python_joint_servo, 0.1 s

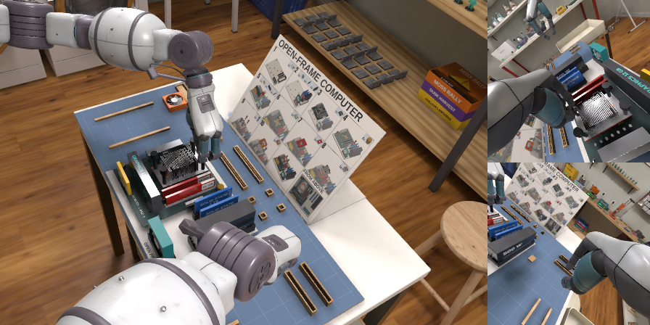R joints 138 69 -129 100 -93 36 -166, 751 -428 182, 0 0 -100, 95 32 0, 8, tips 21 38 153, 23 79 155, 8 55 93. L joints 86 24 -62 79 86 -71 -42, 781 -32 103, 0 1 -100, -6 100 1, 4, tips 22 -47 152, 34 -75 154, 8 -68 153. Torso joints 469. Camera 501 -738 926, 33 58 -75, 91 -41 8
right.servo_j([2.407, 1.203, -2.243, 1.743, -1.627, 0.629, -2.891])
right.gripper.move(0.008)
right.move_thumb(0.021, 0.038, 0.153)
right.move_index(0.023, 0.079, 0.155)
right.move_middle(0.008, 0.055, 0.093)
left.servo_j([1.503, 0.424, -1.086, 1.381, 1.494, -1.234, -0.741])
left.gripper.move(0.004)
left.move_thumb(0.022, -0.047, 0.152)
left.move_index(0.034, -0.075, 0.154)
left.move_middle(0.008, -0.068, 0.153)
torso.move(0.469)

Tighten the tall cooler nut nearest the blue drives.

right.servo_j([2.409, 1.205, -2.243, 1.745, -1.628, 0.629, -2.891])
left.servo_j([1.507, 0.415, -1.084, 1.365, 1.519, -1.259, -0.798])
left.gripper.move(0.000)
left.move_thumb(0.024, -0.071, 0.142)
left.move_index(0.031, -0.062, 0.150)
left.move_middle(0.008, -0.059, 0.149)
